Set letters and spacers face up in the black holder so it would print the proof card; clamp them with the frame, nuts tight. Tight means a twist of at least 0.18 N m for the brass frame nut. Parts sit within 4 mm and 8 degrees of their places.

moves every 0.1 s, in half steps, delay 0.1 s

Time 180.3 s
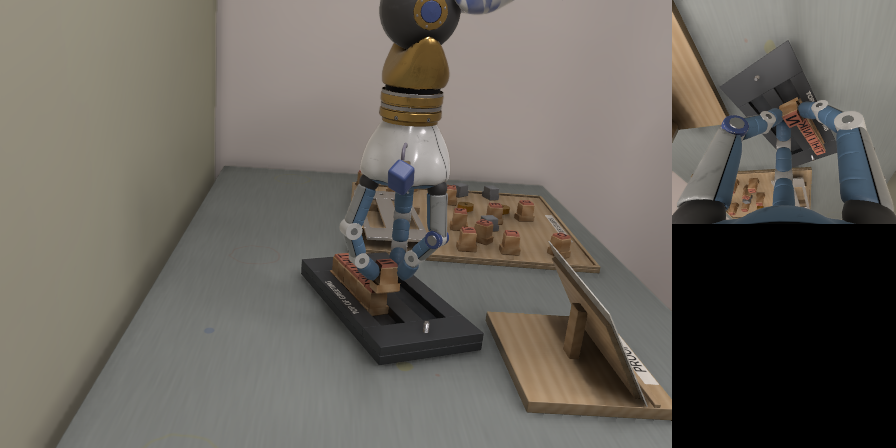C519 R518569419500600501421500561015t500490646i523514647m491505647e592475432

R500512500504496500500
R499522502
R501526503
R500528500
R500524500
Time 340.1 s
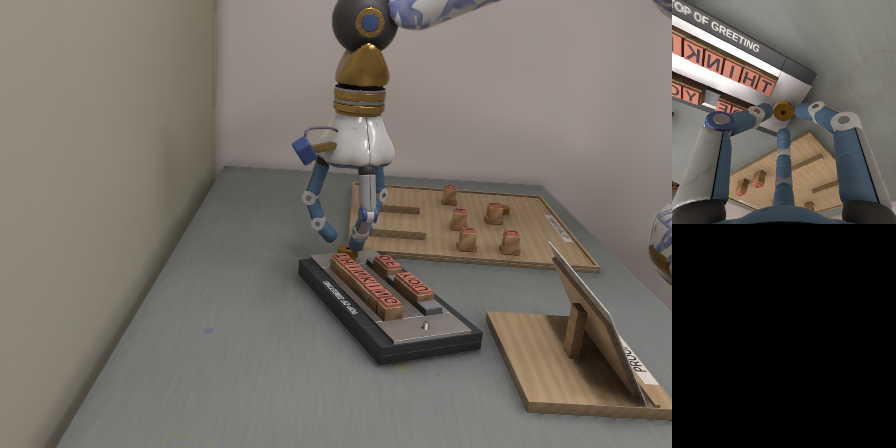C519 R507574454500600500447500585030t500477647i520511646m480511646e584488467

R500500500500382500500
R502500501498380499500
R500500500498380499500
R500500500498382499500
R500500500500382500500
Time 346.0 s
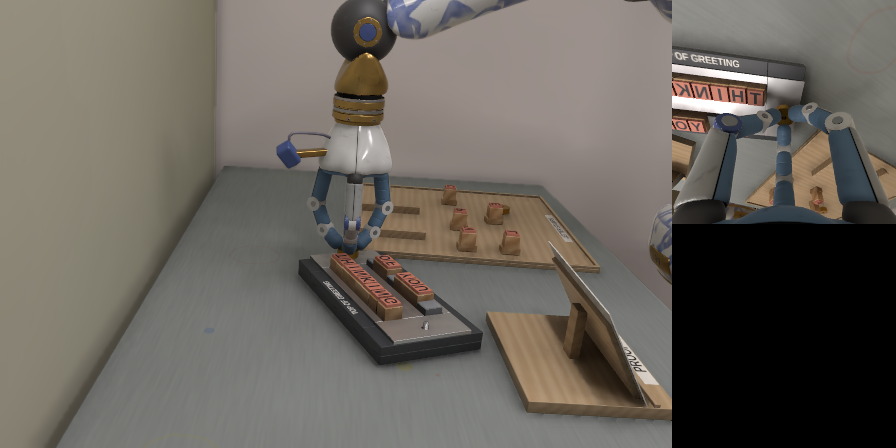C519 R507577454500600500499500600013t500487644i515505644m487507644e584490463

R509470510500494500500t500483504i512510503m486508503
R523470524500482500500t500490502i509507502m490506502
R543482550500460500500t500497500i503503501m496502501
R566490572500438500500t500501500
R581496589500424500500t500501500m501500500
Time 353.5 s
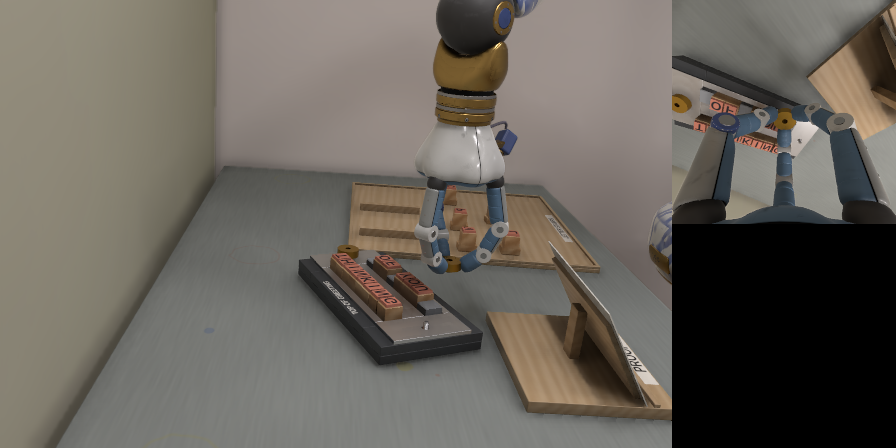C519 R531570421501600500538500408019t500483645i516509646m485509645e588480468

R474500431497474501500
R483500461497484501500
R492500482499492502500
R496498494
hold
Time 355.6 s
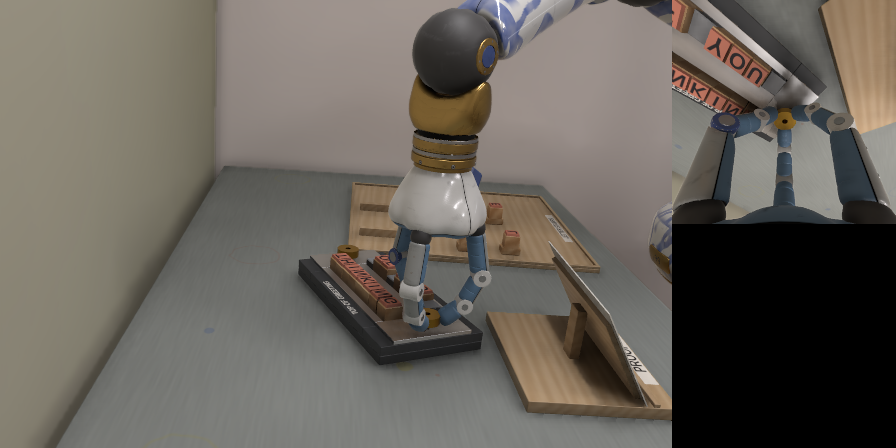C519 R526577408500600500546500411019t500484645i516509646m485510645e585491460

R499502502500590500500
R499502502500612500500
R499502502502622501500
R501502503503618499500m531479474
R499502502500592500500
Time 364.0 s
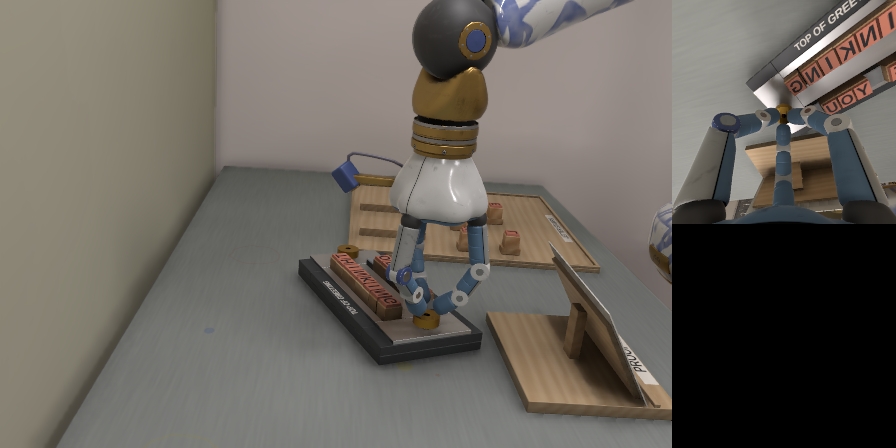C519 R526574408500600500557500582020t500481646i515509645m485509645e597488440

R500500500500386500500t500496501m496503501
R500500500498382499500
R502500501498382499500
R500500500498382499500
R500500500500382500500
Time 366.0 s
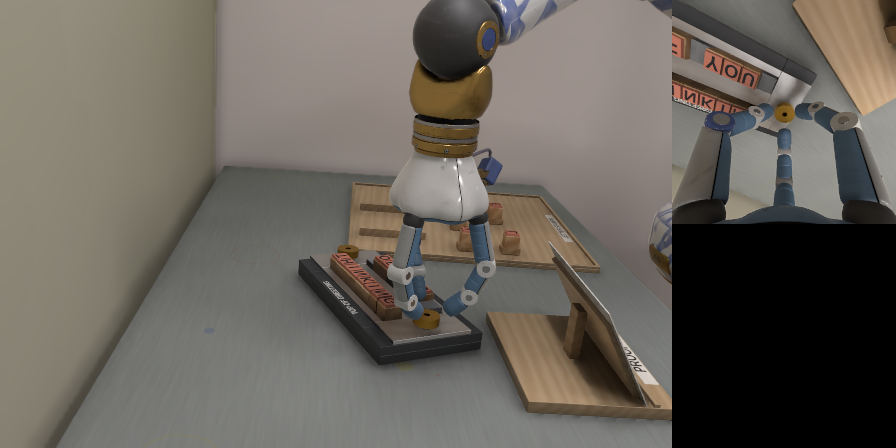C519 R526574408500600500551500414030t500477647i520512647m481512646e585490460

R500498500497382501500
R502500501497382501500
R502506501500386500500
R500512500500394500500
R498512499500426500500
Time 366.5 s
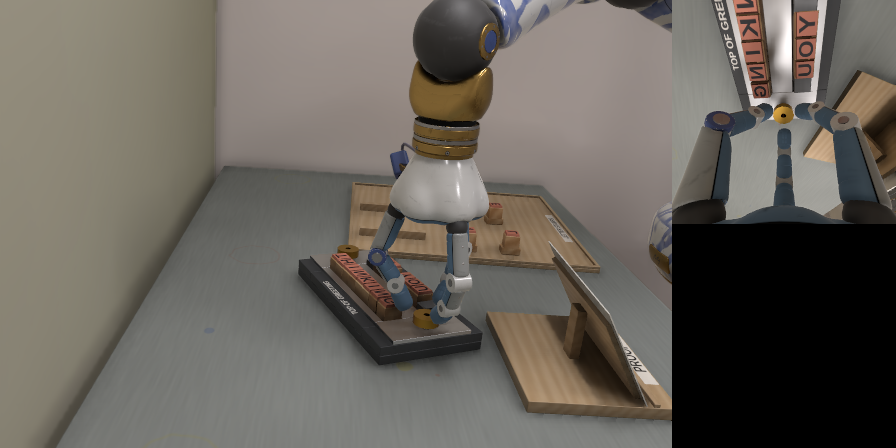C519 R526575408500600500600500501030t500477647i520512647m481512646e583493463

R500510500500462500500
R502506501500486500500
hold
R500500500
hold
Rt500503500i497498500m501499500
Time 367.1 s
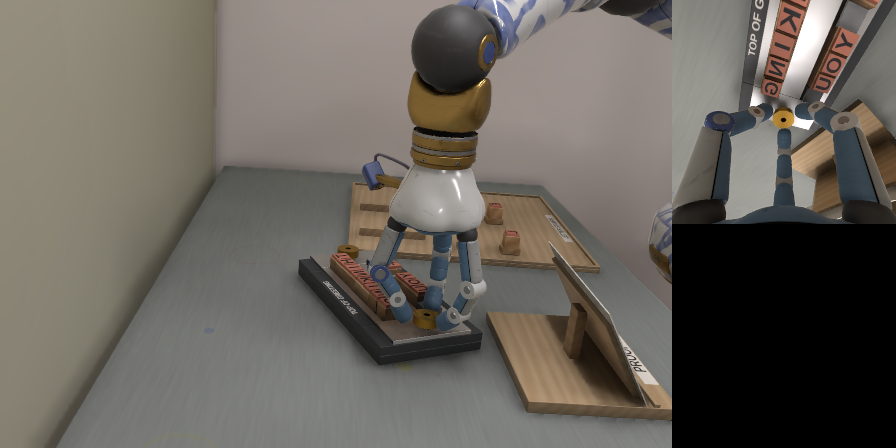C519 R526577408500600500598499518030t500477647i520512647m481512646e582494464

Rt500505500i496497500m503498500
Rt500505500i495497500
Rt500505500i495497500m503498500
Rt500505498i493496497m506496498
Rt500516491i480488487m519488488
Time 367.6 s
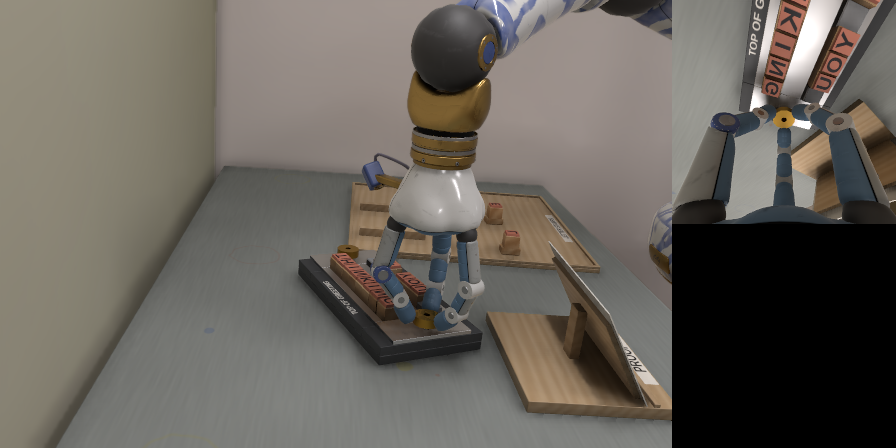C519 R526576408500600500598500518022t500481647i516509647m483510647e582494464

R500500500500502500500t500525485i469483476m530482478
R500500500499516502500t500523487i472484479m528484480
R500504500499538502500t500516491i476487483m524487484
R499504502500572500500t500517490i475486482m524487483
R499504502500602500500i474486481m525486482
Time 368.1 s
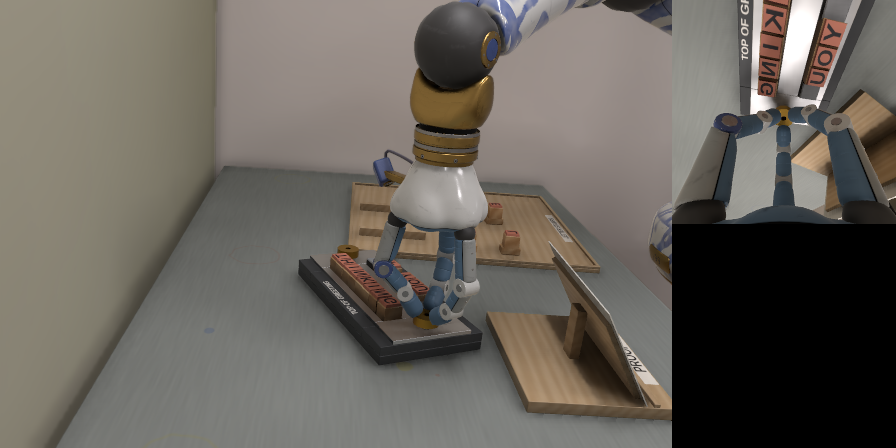C519 R526576408500600500600500490012t500487644i513507645m486507644e583492463

R499504502502616501500t500518489i473485480m526486481
R497504501502618501500
R497504501501620498500
R497504501500620500500
R497506503502622501500
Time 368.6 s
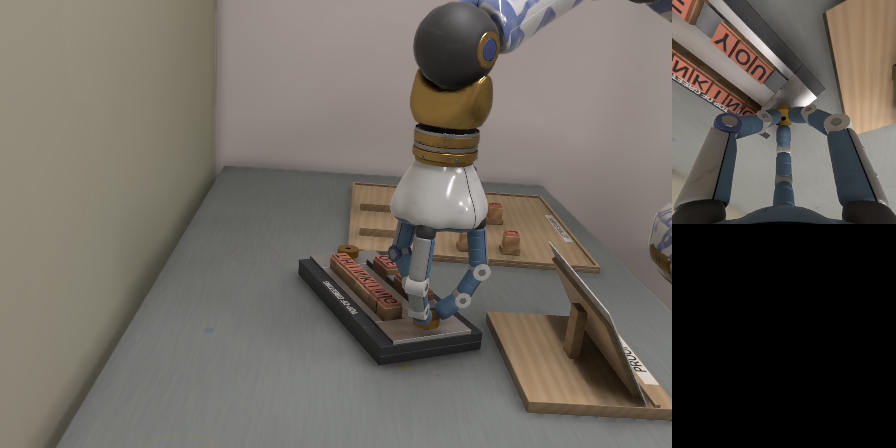C519 R526576408500600499540499408012t500487644i513507645m486507644e586490459

R497506503503622499500
R497506503503620499500i474486480
R499506504502620501500e508496486
R499506504502620501500
R499506504503620499500
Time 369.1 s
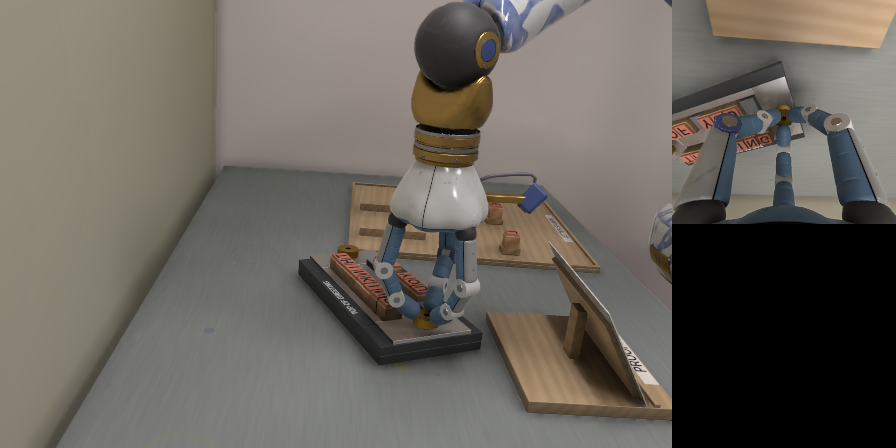C519 R526576408500600499438499422012t500487644i513507645m486507644e588488455

R498506506503620499500
R498506506503620499500
R498506506503620499500
R498506506503622499500
R500506504503622499500
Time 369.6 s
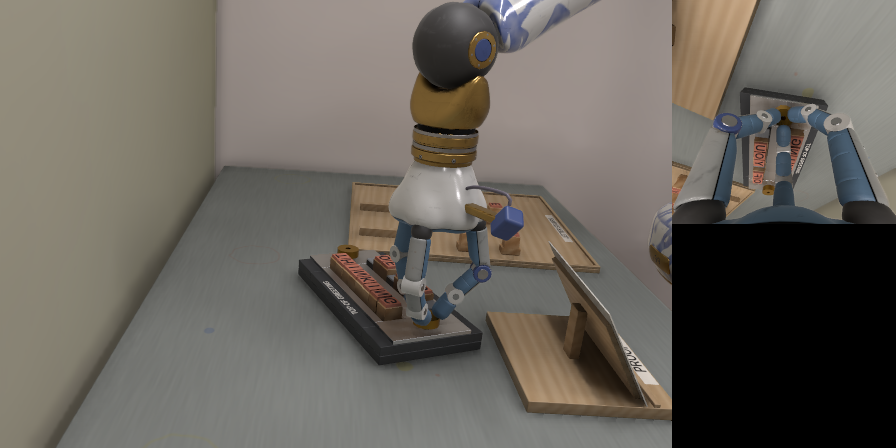C519 R526576408500600499402500518012t500487644i513506645m486507644e591488449

R500506504503620499500
R500506504503620499500
R500506504503620499500
R500506504503620499500
R499506504503620499500
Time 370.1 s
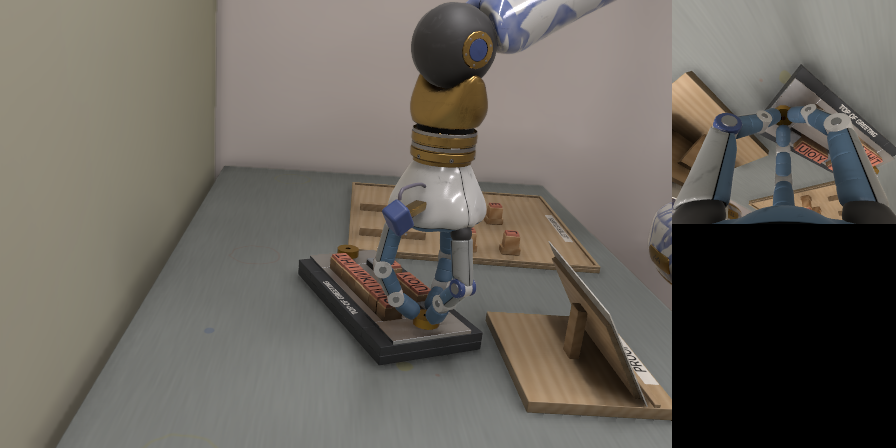C519 R526576408500600499469501595012t500487644i513506645m486507644e594488444

R499506504502620501500
R499506504502620501500
R499506502503614499500
R499506502503604499500
R499506504502574501500
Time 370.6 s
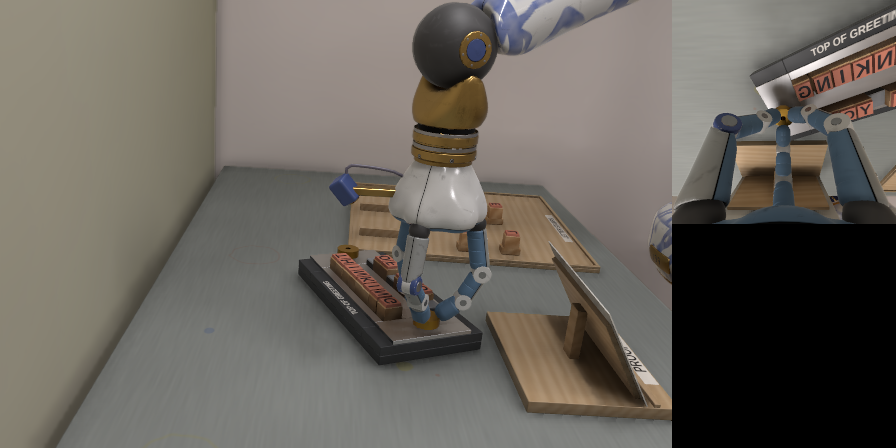C519 R526576408500600499566500575012t500487644i513507645m486507645e597489440

R497506503502544501500
R497506503501520498500
hold
hold
R497498501t500517490i475486481m525486482
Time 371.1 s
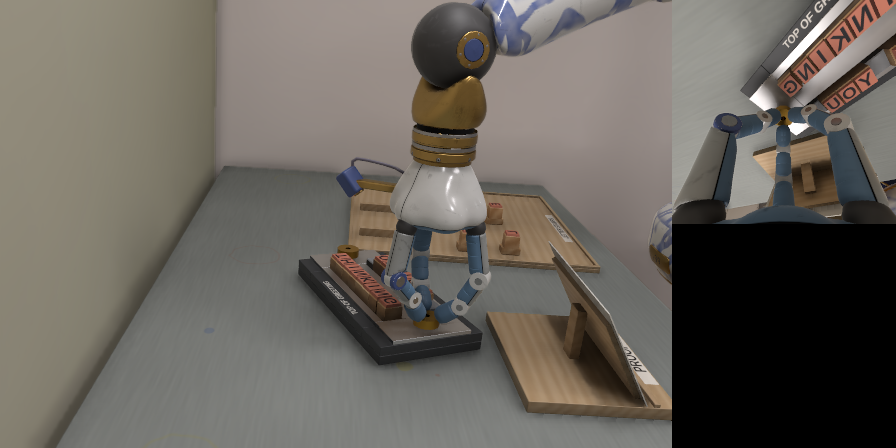C519 R526576408500600499579500561012t500487644i513507645m486507645e597490439

R497490503502496501500t500511494i481490488m519490488
R497486503499480502500t500500499i495498497m506498497
R499484502499458502500t500491502i506504501m496504501
R499486502500426500500t500490503i509505502m494505502
R500496500500398500500i511506504
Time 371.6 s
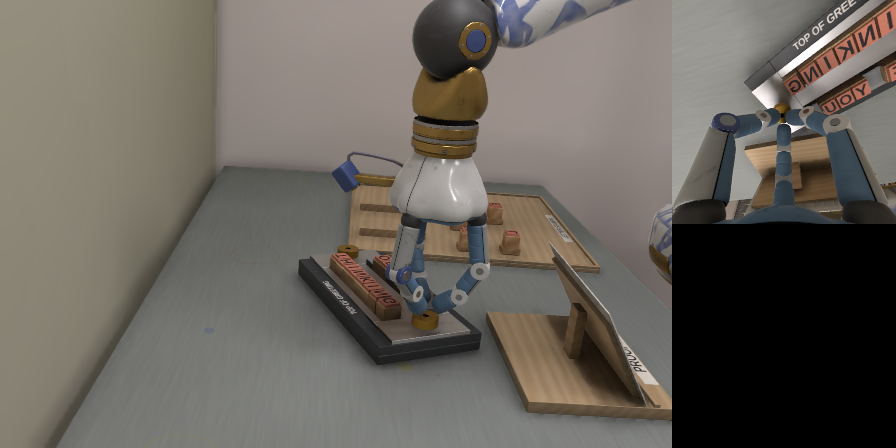C519 R526574409500600500557500582019t500481645i514508645m485509645e597488440

R500500500498384499500t500496501i505503502m495502502
R502500501498382499500
R500500500500382500500
R500500500500382500500
R500500500498384499500
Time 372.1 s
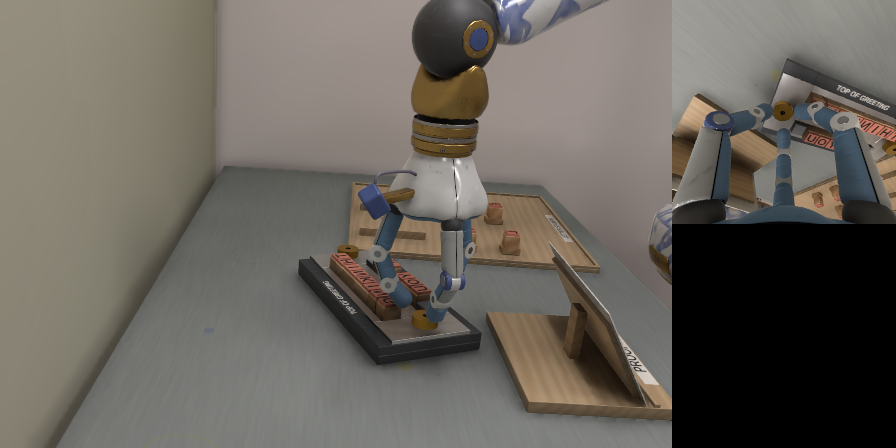C519 R526574408500600501456500590029t500477646i519511646m480511647e594487445

R499500502498382499500
R500500500498382499500
R502500501498382499500
R502500501498382499500
R500500500498382499500
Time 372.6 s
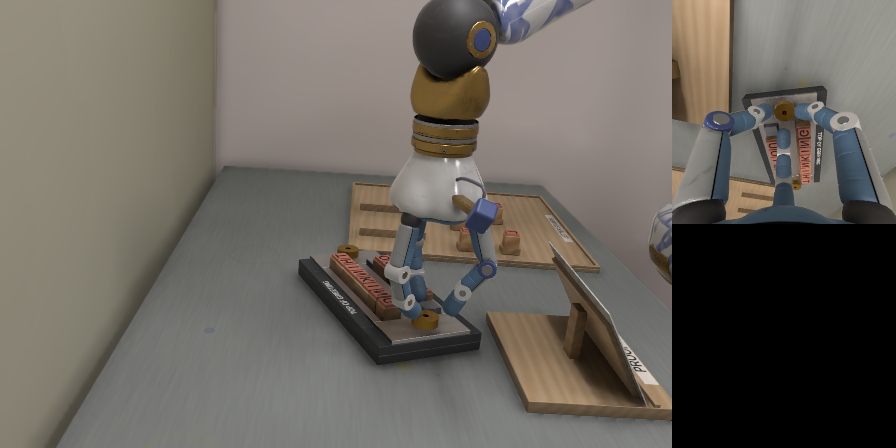C519 R526574409500600500400500504029t500477646i519511646m480511647e592487450

R500500500500382500500
R500500500500384500500
R502500501498384499500
R500500500498382499500
R500500500498382499500
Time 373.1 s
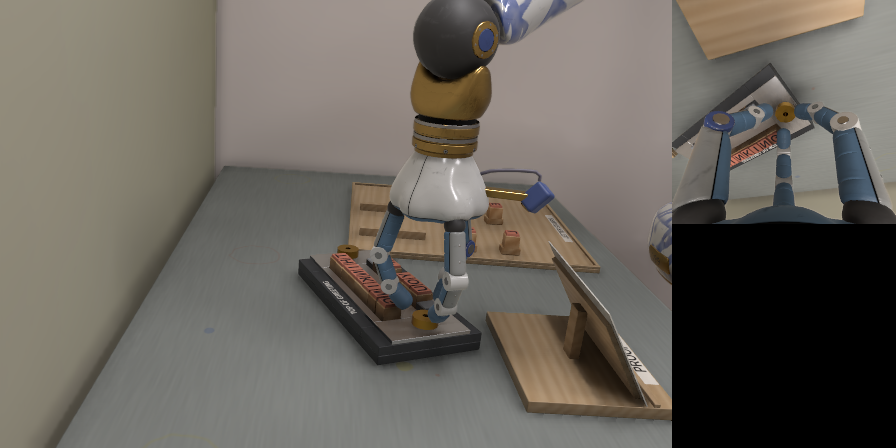C519 R526574409500600500449500414029t500477646i519511646m480511647e589488455

R500498500500382500500
R500498500499382502500
R500500500498384499500
R500500500498384499500
R500500500498382499500
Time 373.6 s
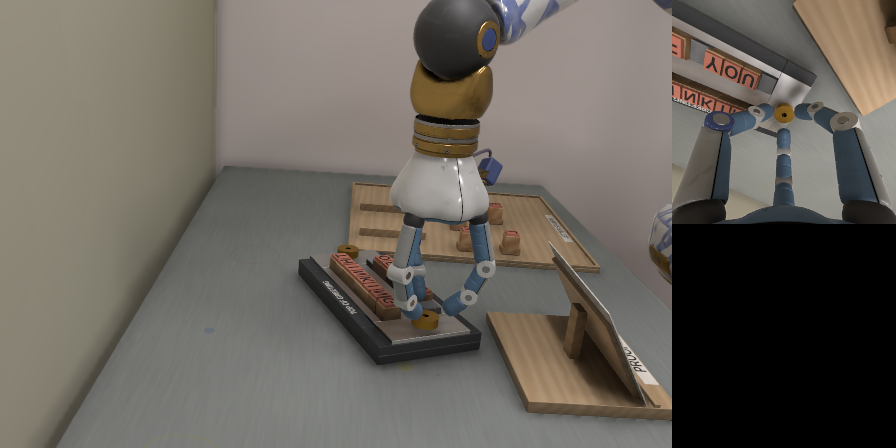C519 R526574409500600500551500414029t500477646i519511646m480511647e586489459

R502500501500382500500
R500500500499384502500
R500506500497386501500
R500510500498394499500
R500514500500426500500e488518513
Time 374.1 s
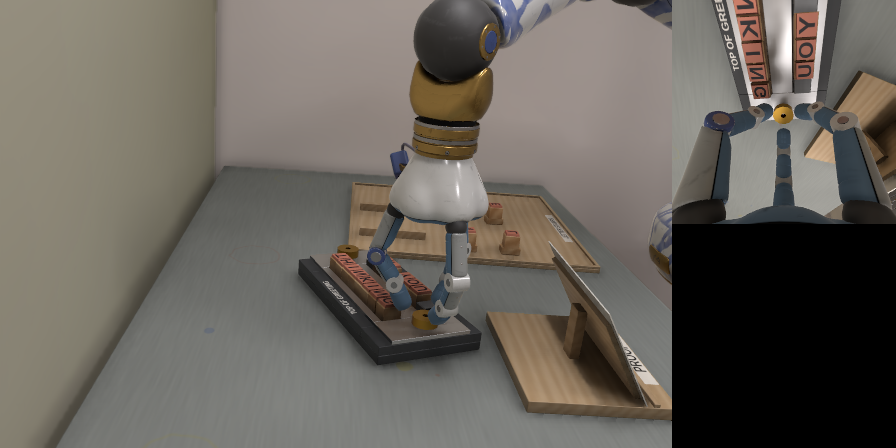C519 R526575409500600500600500500029t500477646i519511646m480511647e583492463

R500512500500462500500
R502508501500486500500
R500502500500496500500
hold
hold
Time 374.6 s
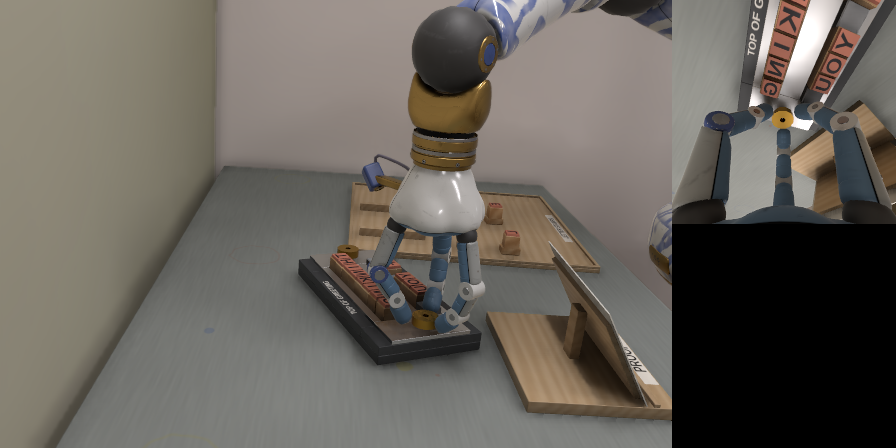C519 R526577409500600500598500518029t500477646i519511646m480511647e582494464

Rt500502500i498499500m503499500
Rt500505500i496498500m505498500
hold
Rt500505500i496498500m501500500
Rt500505498i494496497m508495496
Rt500516492i481489488m521487487
R502500501500502500500t500519489i477487484m526485483
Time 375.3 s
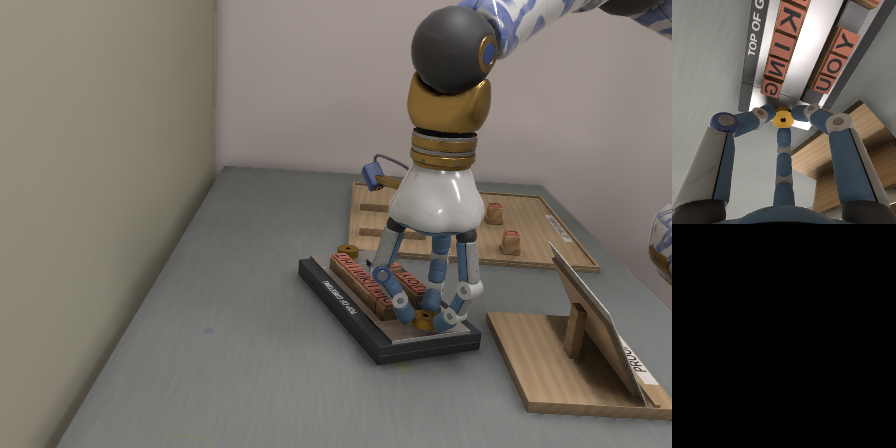C519 R526577408500600500598500518021t500481647i515509646m483510647e582494464

R500500500500518500500t500518490i480488487m523486485
R500502500500538500500t500514493i484491491m518489489
R497504501500572500500i483490489m519489488
R497504501502600501500t500512494i482490489m520489488
R497504501502616501500t500513493i481489487m521488486
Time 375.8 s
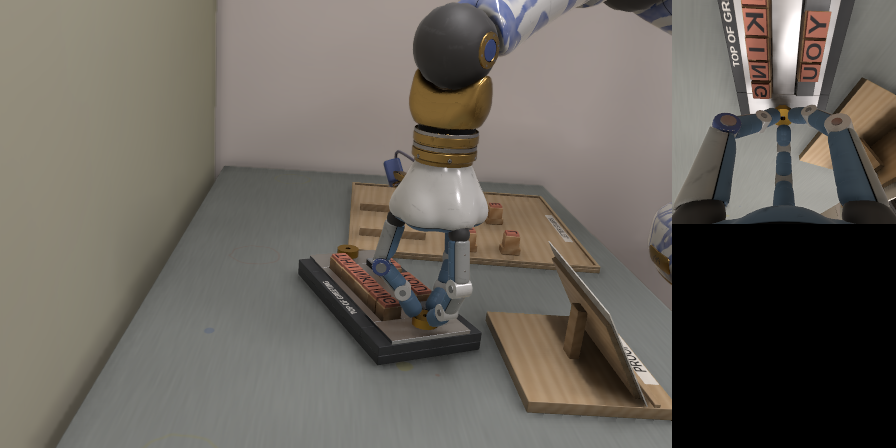C519 R526576408500600500596500471012t500486644i512507644m487507645e583492462

R497506501502620501500i480489487m522488486
R497506501502620501500t500514492i479488486m523487485
R497506503503620499500t500515492i478487485m524486484
R497506503503620499500t500516491i477487484m524486483
R497506503502620501500t500517490i476487483m525486482
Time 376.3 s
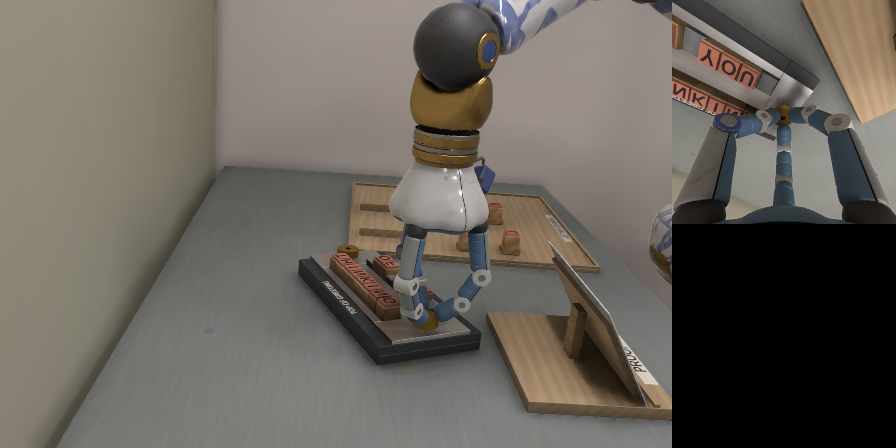C519 R526576408500600500519500402012t500487644i512507644m487508645e586490457

R499506504502620501500i475486482m526485481
R498506506503620499500t500518489i474486481m527484480
R498506506503622499500i475486481m527485480
R498506506503620499500i475486482m526485481
R499506504503620499500
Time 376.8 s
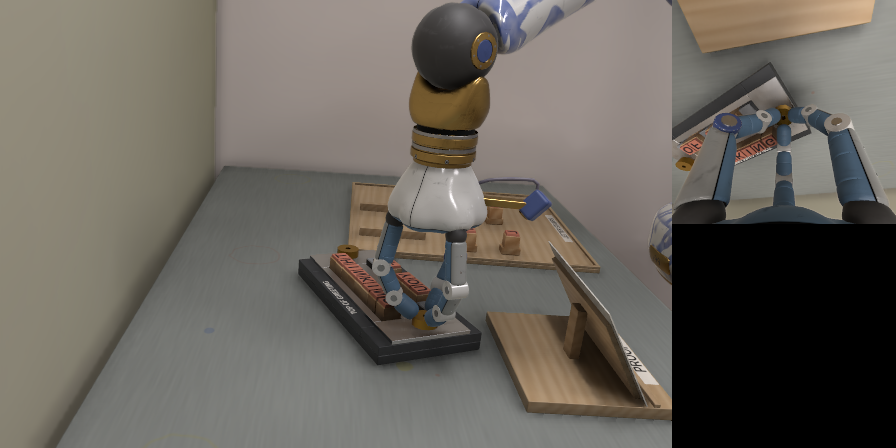C519 R526576408500600500423500437012t500487644i513507644m487507645e589489453

R500506504503620499500
R500506504503620499500
R500506504503620499500
R500506504503620499500t500517490i476487483
R500506504503620499500
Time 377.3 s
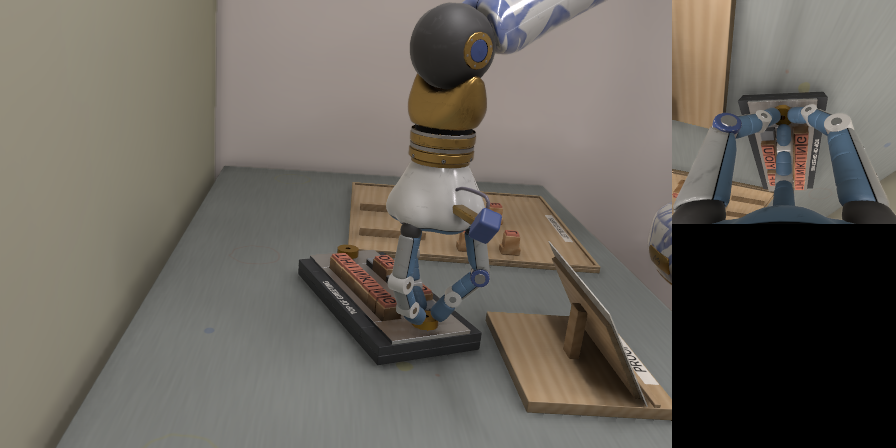C519 R525576408500600500408500538012t500486644i512507644m487507645e592488448

R501506503503620499500
R501506503503620499500
R501506503503620499500
R499506502502620501500
R500506500502620501500m525486482
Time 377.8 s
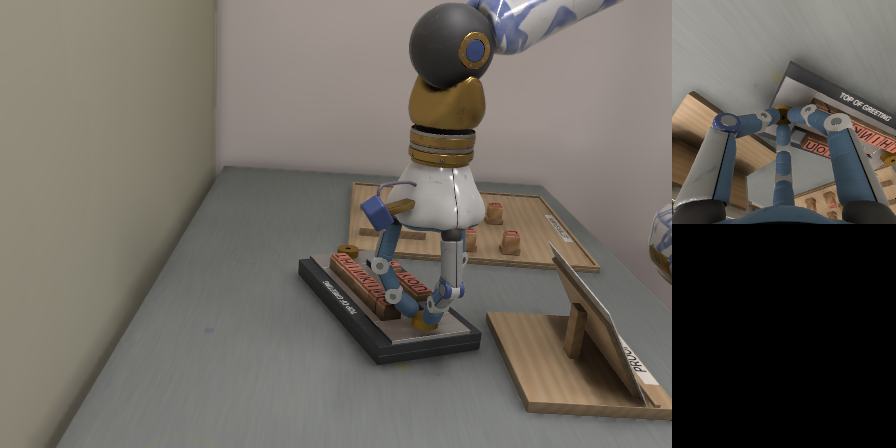C519 R526576408500600500490500600012t500486644i512506644m487507645e595489443

R500506500502620501500
R497506501501616498500
R497506501501604498500
R497506501502574501500
R497506501502544501500
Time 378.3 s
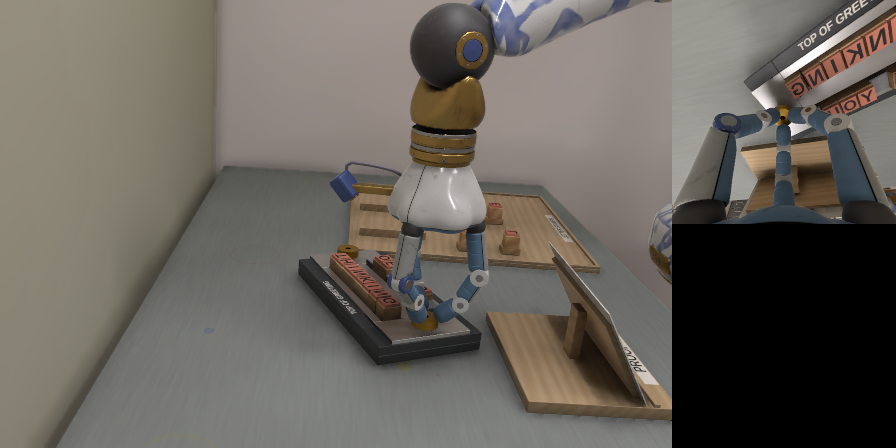C519 R526576408500600499574500567012t500486644i512507644m487507645e597490439

R496506500t500516490m525486482
R496506500500506500500
hold
hold
R496498500t500514492i479488486m523487484
R496490500501498503500t500505497i490494494m512494493
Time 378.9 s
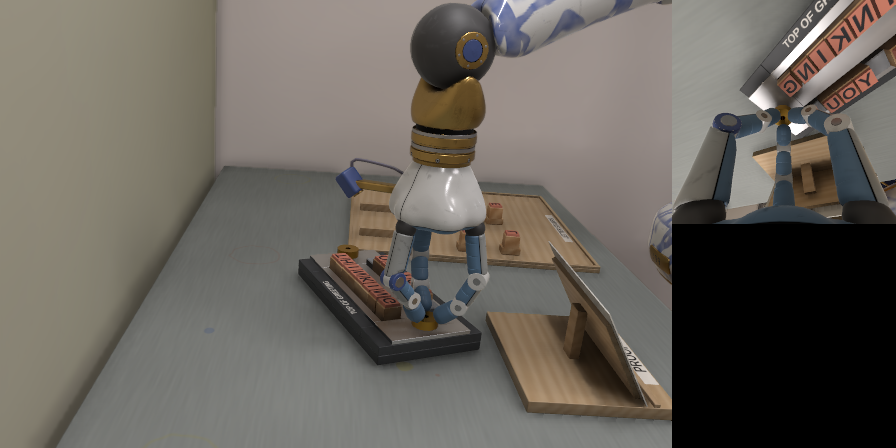C519 R526576408501600499579500561012t500486644i512507644m487507645e597490438

R496486500501480503500t500495501i503502500m499501499
R499482502499458502500t500491502i508505502m494504501
R499488502498426499500t500490503m492505502
R500498500498398499500
R500500500500386500500m497502501
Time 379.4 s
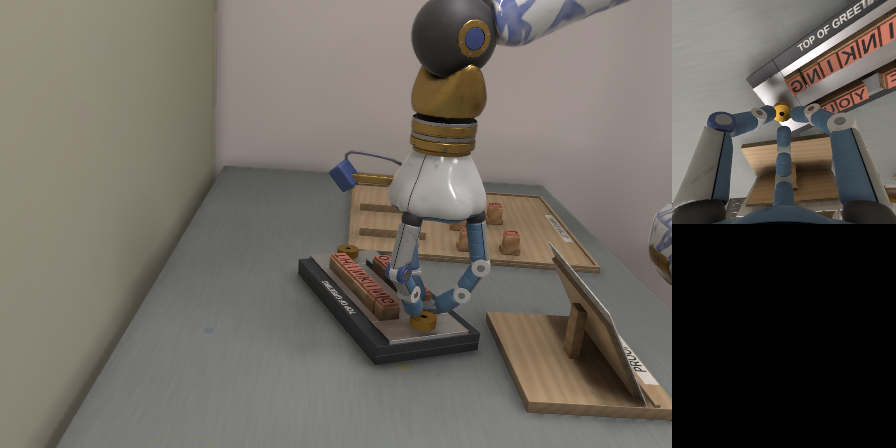C519 R525574408500600500549500587026t500478646i518511646m482510646e596488441

R502500501500382500500
R500500500498382499500
R500500500498382499500
R500500500498382499500
R500500500500382500500
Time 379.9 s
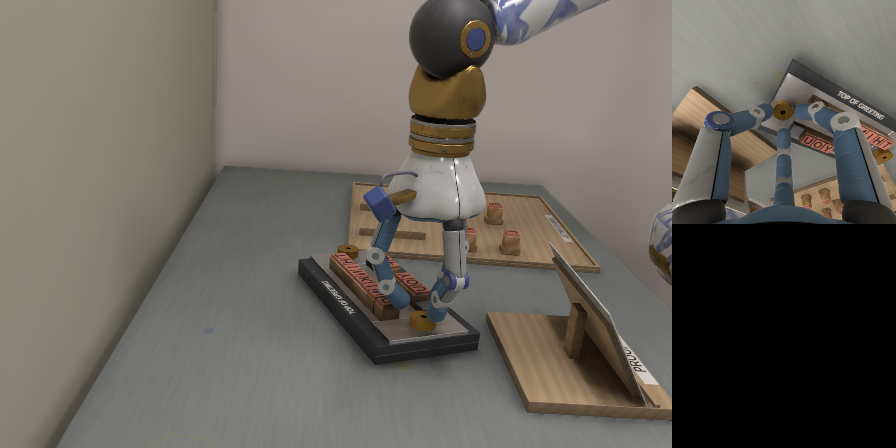C519 R526574408500600500447500585029t500477646i520512646m481511646e594488445

R500500500498382499500
R502500501498382499500
R500500500498382499500
R500500500498382499500
R500500500498382499500
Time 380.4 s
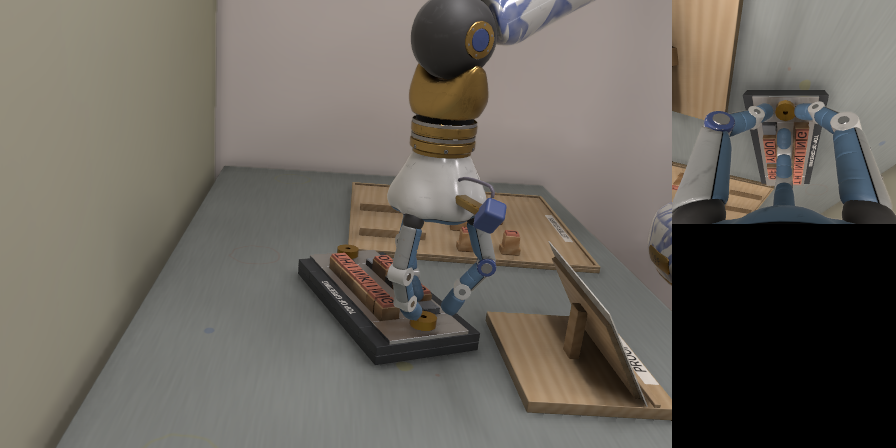C519 R526574408500600500400500493029t500477646i520512646m481511646e591488450

R502500501497382501500
R502500501499382502500
R500498500500384500500
R500500500500384500500
R500500500498382499500
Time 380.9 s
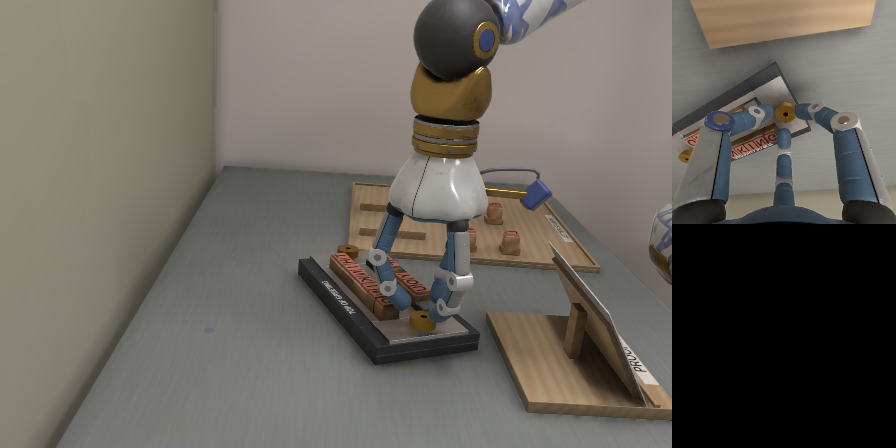C519 R526574408500600500458500409029t500477646i520512646m481511646e588488455

R502498501498382499500
R500498500500382500500e485510522
R500500500500382500500
R500500500498382499500
R501500498498384499500
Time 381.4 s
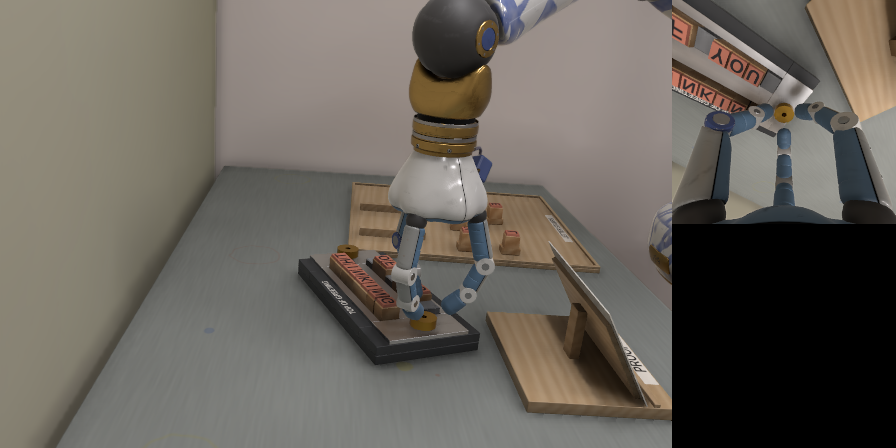C519 R526574408500600500561500420029t500477646i520512646m481511646e585490460

R500500500499384502500
R502506501499386502500
R502512501498394499500
R500516500498426499500
R497514501500462500500
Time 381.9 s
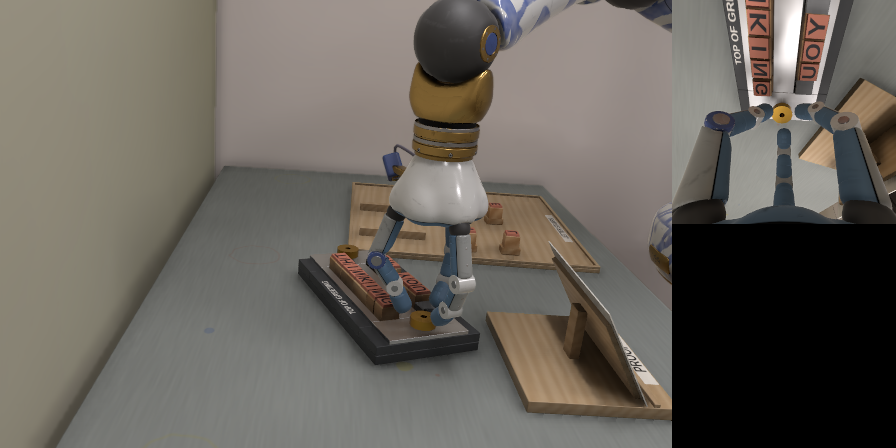C519 R526576408500600500600500508029t500477646i520512646m481511646e582493464

R500508500500486500500
hold
hold
hold
Rt500504500i496498500m504498500
hold
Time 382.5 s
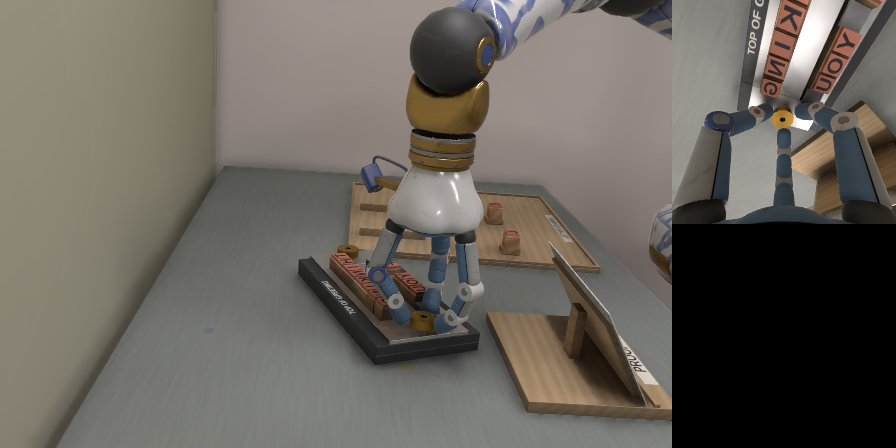C519 R526577408500600500598500518028t500478646i519511646m481511647e582494464

Rt500504500i496497500m504497500
Rt500499500i496497500m500499500
Rt500511495i488493493m514492493
Rt500521489i476486484m526485483
Rt500522489i477487484
Rt500521489i478487485m525485483
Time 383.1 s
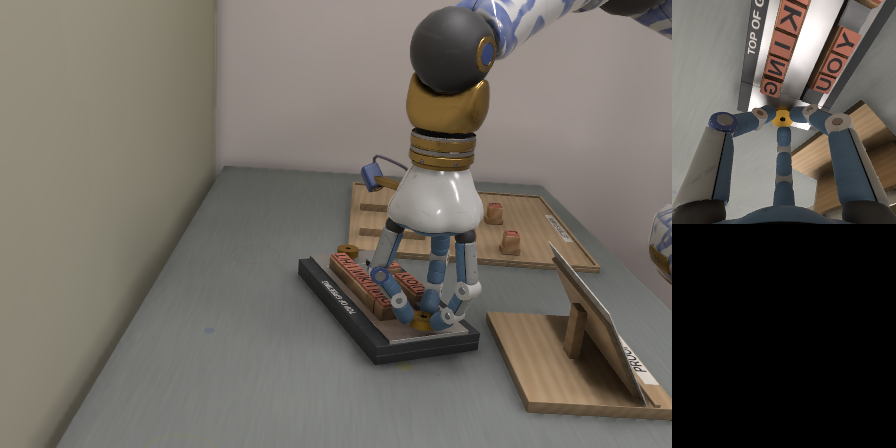C519 R526576408500600499598500518012t500486644i512507644m487507645e582494464

R499506502500508500500t500515492m522488485
R497506501502526501500t500515491i478488485m523487484
R497506501502556501500t500516491i477487484m523487483
R496504500503588499500t500517490i477487483m524486482
R496504500501610498500t500518490i476486482m525485481
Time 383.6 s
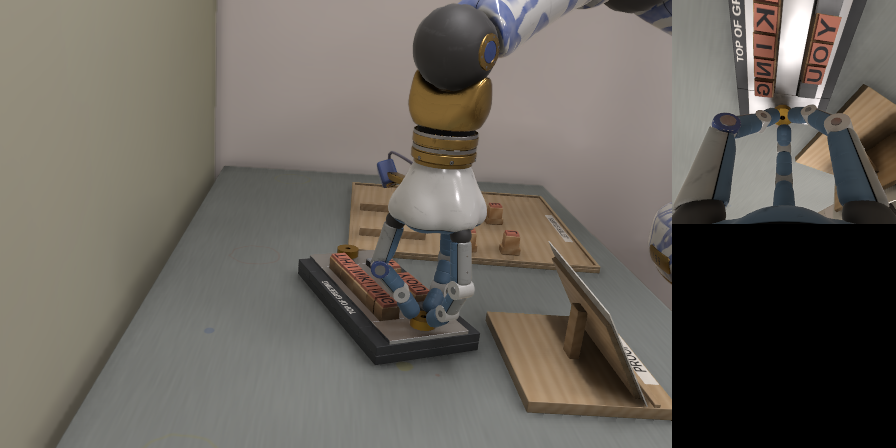C519 R526576408500600500598500481012t500486644i512507644m487508645e583493462

R496506500502618501500t500518489i475486481m526485480
R497506503502620501500t500519489i474485480
R497506503502620501500t500519488i473485479m527484478
R497506503502620501500
R497506503503620499500
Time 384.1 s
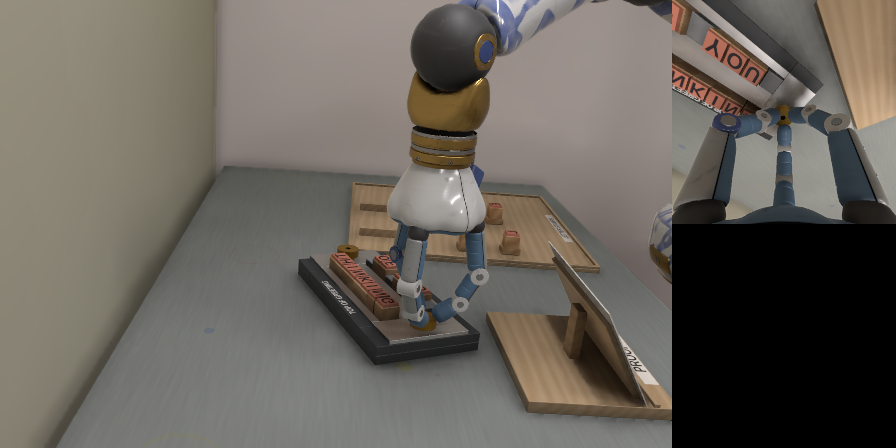C519 R525576408500600499530500405012t500486644i512507644m487508645e586491457

R496506505503620499500
R498506506503620499500
R498506506503620499500
R498506506503622499500
R500506504503622499500
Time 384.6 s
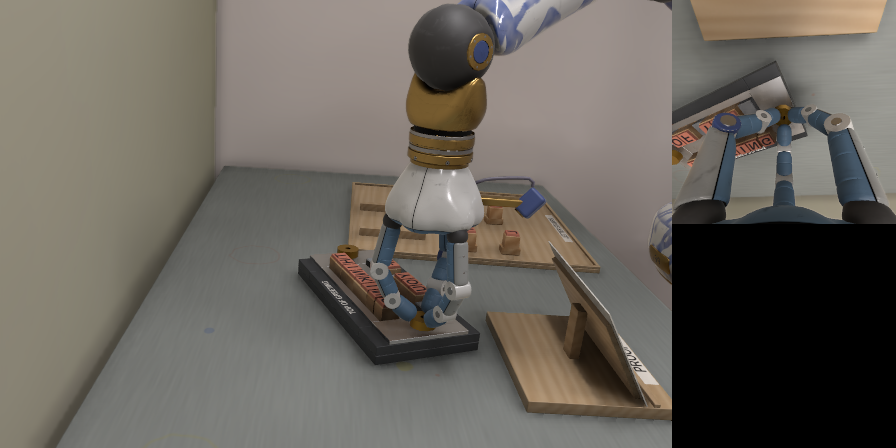C519 R525576408500600499430500429012t500486644i513507644m488508645e589489453

R500506504503620499500
R500506504503620499500
R500506504503620499500
R500506504503620499500
R500506504503620499500
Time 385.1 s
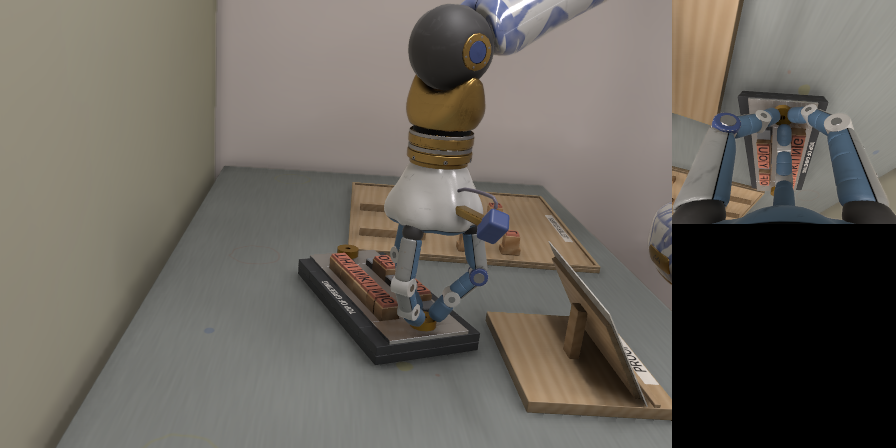C519 R525576408500600500404500528012t500486644i513506644m487507645e591489448

R501506503503620499500
R501506503501620498500
R501506503501622498500
R499506502503620499500
R500506500503620499500
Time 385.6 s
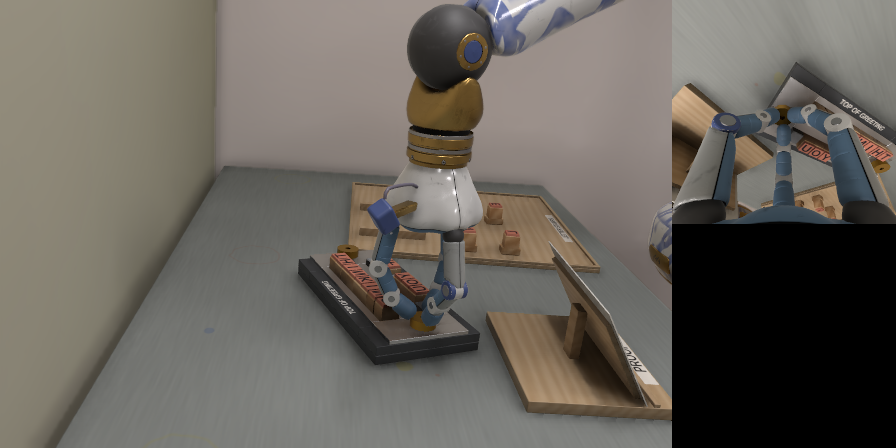C519 R525576408500600500480500598012t500486644i512506644m487507645e594489443

R500506500502620501500
R498506499502618501500
R498506499502610501500
R496506500500590500500
R496506500500558500500
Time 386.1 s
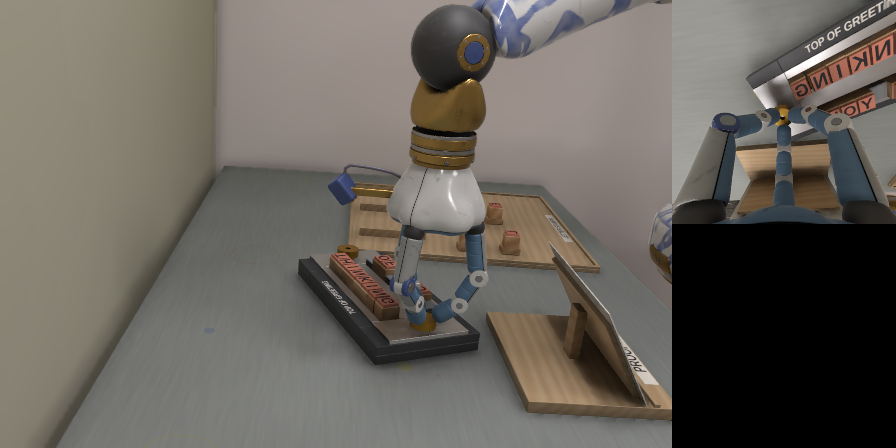C519 R526577408500600500570500571012t500486644i512507644m487507645e597490438

R496506500500530500500
hold
R496506500500504500500
hold
hold
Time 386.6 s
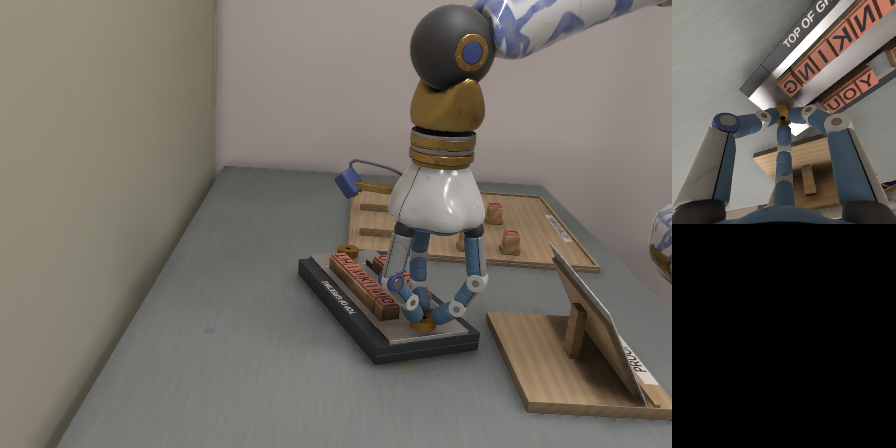C519 R526577408500600500579500561012t500486644i512507644m487508645e597491438

R496496500t500518490i476486482m525485481
R496488500499496502500t500508496i487493492m514492491
R496484500499480502500t500496501i502501500m499501499
R499480502499456502500t500491502i508505502m493504501
R499488502500422500500t500489504m490506504
R500498500500396500500t500493502m492504503
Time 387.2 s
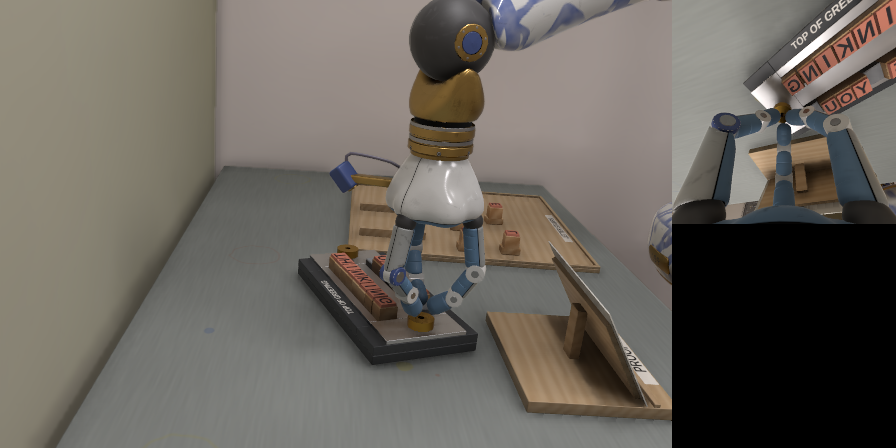C519 R525574408499600500564501577019t500481645i515508645m486508644e597489440

R500500500498384499500t500498501
R502500501498382499500
R500500500500382500500
R500500500500380500500
R500498500498380499500
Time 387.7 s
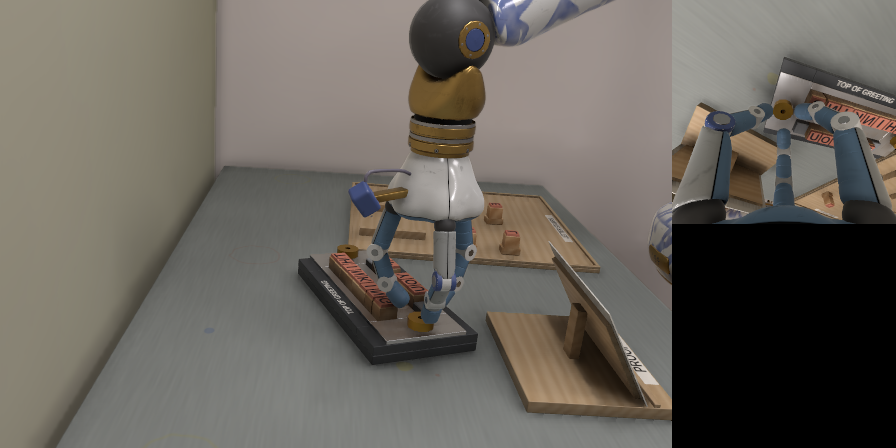C519 R525574408500600500464500593029t500477647i520511646m480511646e594488444

R500500500498380499500
R500500500498380499500
R500500500498382499500
R499500502498382499500
R500500500500382500500
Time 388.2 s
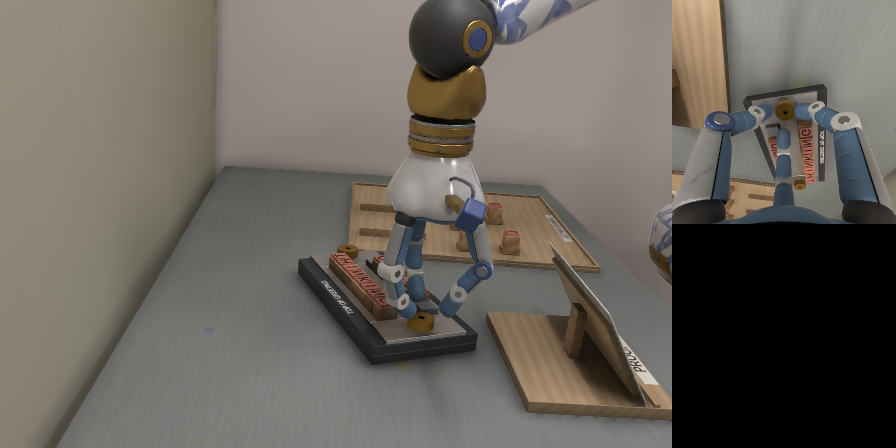C519 R525574408500600500401500511029t500477647i520511646m480511646e591488449

R503500499500380500500
R502500501498380499500
R500506500498384499500
R500514500498394499500
R500516500500426500500
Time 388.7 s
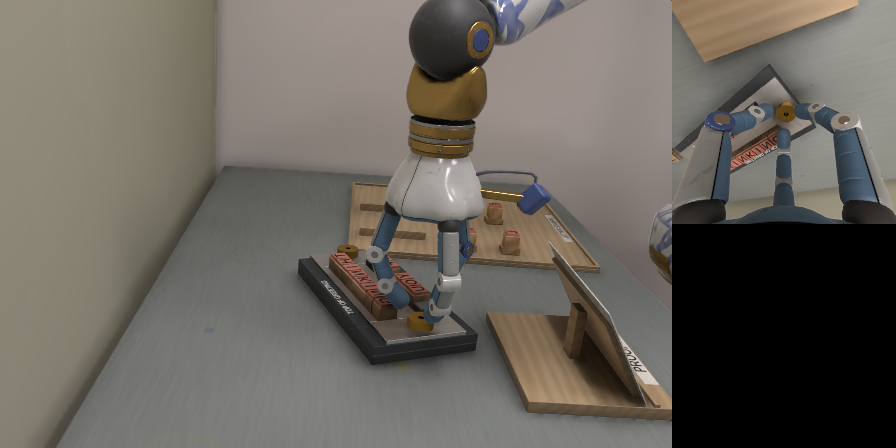C519 R525575408500600500442500418029t500477647i520511646m480511646e588489454

R500514500500460500500
R500508500
R500504500500496500500
hold
hold
